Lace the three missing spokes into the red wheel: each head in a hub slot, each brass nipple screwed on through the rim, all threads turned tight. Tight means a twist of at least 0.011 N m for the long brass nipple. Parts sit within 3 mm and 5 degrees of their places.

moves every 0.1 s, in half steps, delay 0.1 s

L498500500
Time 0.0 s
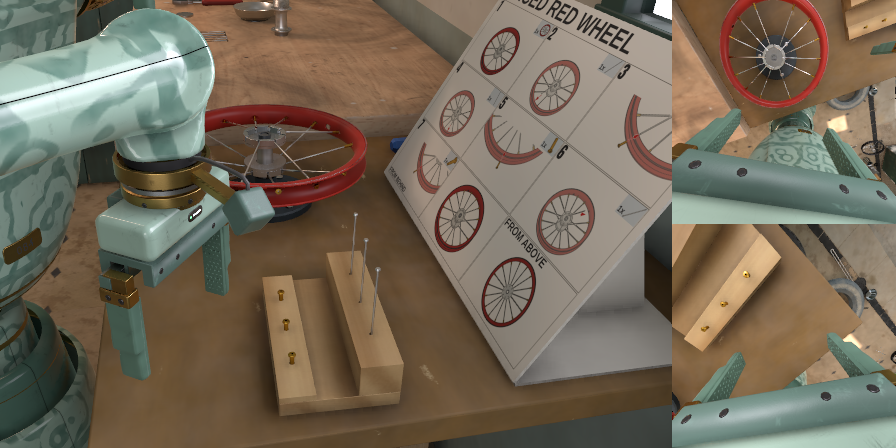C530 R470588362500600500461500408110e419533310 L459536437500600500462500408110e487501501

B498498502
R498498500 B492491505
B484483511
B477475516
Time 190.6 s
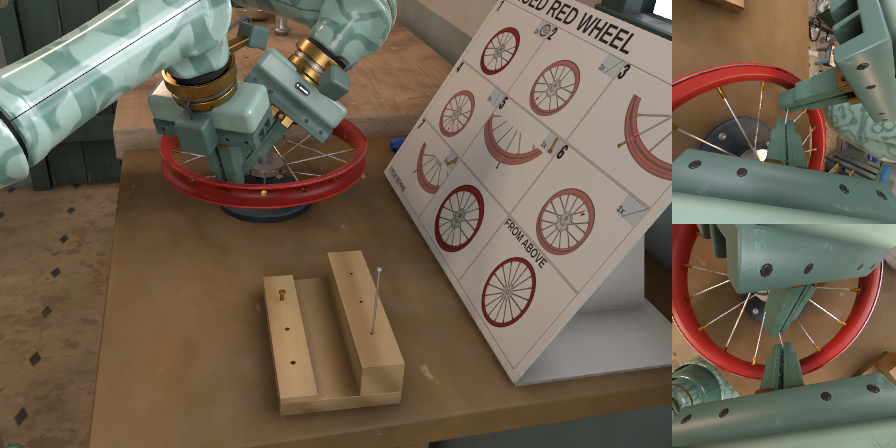C530 R474582417511594533595500468003e421548346 L475580424442577472419444514000e451535484

L504500497481512449500
L504500497481512449500
L504498497481512447500
L504498497481514447500
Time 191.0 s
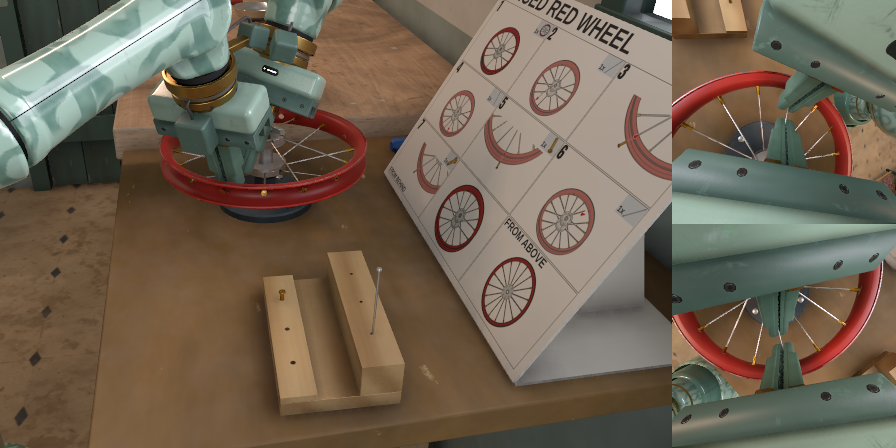C530 R474582417511594533595500468003e421548346 L476580424472590465405481527000e448536498

L503498495481514449500
L503498495481512449500
L503498495481512449500
L503496495481512449500
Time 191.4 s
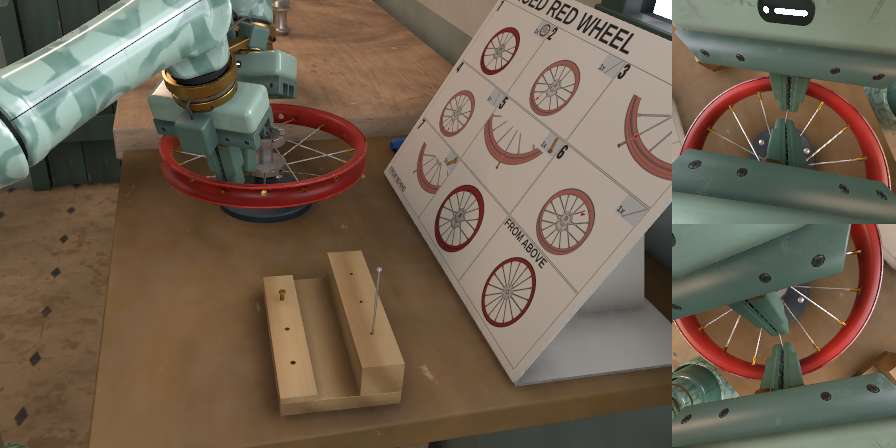C530 R474582417511594533595500468003e421548346 L477580424505589454409523535000e441539511

L503496495481512449500
L503496495482512451500
L501496496483510458500
L499496496487508468510
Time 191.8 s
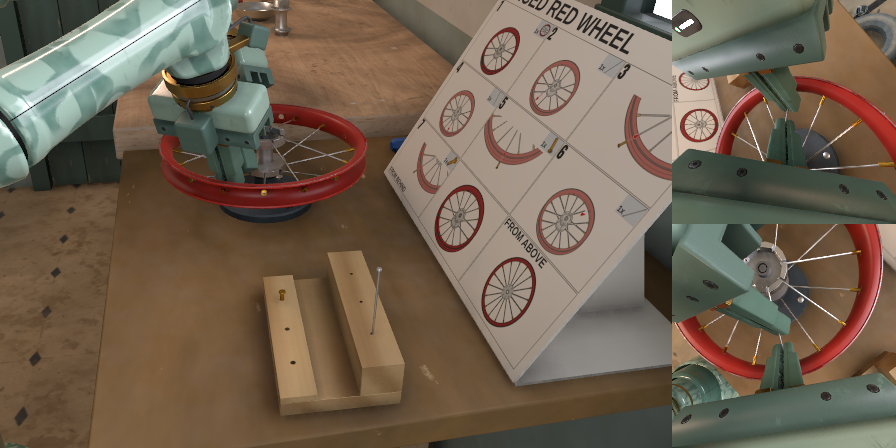C530 R474582417511594533595500468003e421548346 L478580423532575442428559537000e434543521

L499498496492504481500
hold
L500500500500500500500
L500500500504498507500
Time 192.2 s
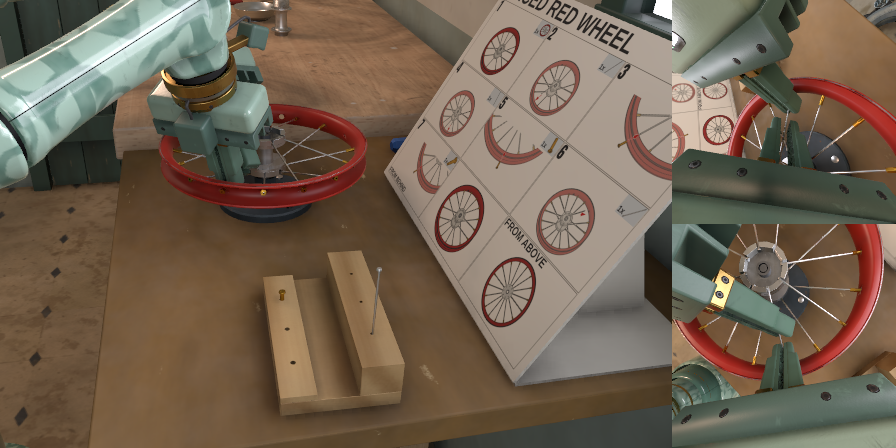C530 R474582417512594533595500468003e421548347 L478579423539567438437569535010e430546524

L498504502513492536500e527474474
L496506503526484568500
L495504503535478591500
L488500502537476603500
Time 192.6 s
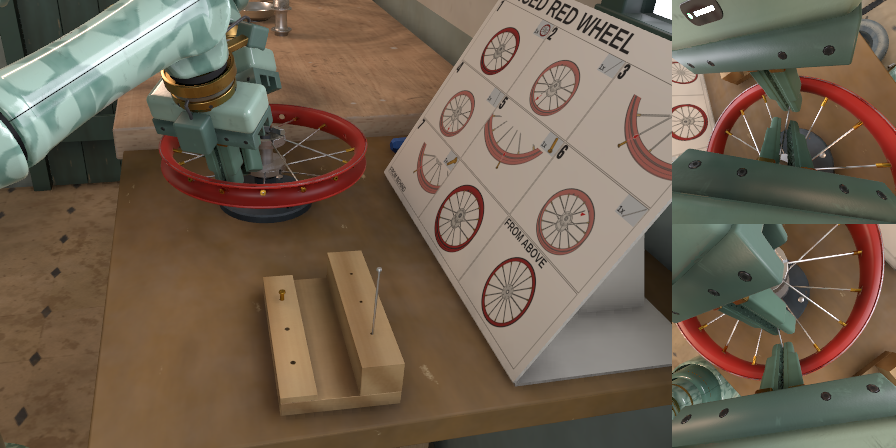C530 R474582417511594533595500468003e421548346 L478581423517584449415539536010e436541519

L486498503538476609500
L486496503536476609500
L488492500534478597500
L491492498528482580490
